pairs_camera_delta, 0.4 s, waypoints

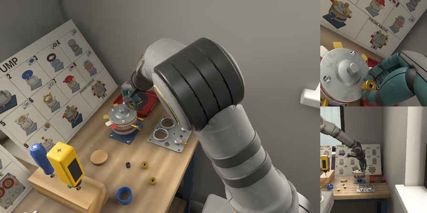R -86 -3 778, 4 74 68, -61 -52 60, 11, tips 10 28 104, 20 51 105, 5 52 105. Base. Camera 638, -3 -72 -69

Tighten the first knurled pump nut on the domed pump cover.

position x=-2 y=-3 z=-1 rotation rx=+3.2 ry=+39.3 rz=+37.0 grip=-11 thumb thumb_x=+5 thumb_y=+19 thumb_z=-6 index index_x=-2 index_y=-10 index_z=-4 middle middle_x=-1 middle_y=-7 middle_z=-3 | base forward=+0 left=+0 turn_left=+0.0
